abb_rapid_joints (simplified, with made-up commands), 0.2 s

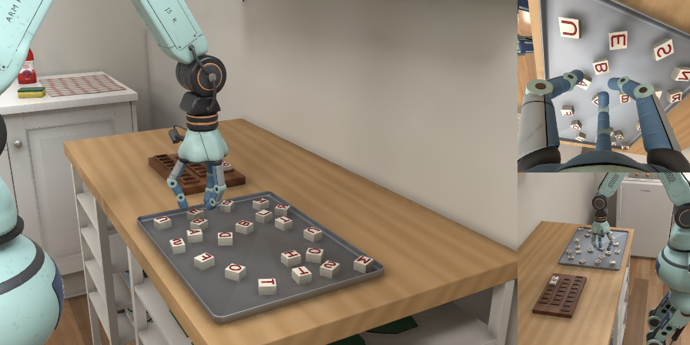R joints -4 21 124 0 31 16, 391 31 949, -1 1 -100, 98 -21 -1, 32, tips 0 -42 147, 14 8 147, -13 7 147. Torso joints 310. Base. Camera 1 -952 1377, 43 84 -33, 89 -46 -1
MoveAbsJ [-4.2,20.7,123.7,0.4,30.7,15.9], v10, fine, tool0;
g_MoveTo 32.3;
Set_thumb [0.0,-41.5,146.8];
Set_index [13.6,8.0,146.7];
Set_middle [-13.2,7.4,146.6];
Set_torso [310.1];
Set_base [0.0,0.0,0.0];

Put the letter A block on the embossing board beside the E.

MoveAbsJ [-0.7,20.9,126.9,0.0,27.6,14.0], v200, fine, tool0;
g_MoveTo 32.4;
Set_thumb [0.0,-41.4,146.8];
Set_index [13.7,7.9,146.7];
Set_middle [-13.3,7.5,146.6];
Set_base [-0.2,-0.2,0.0];
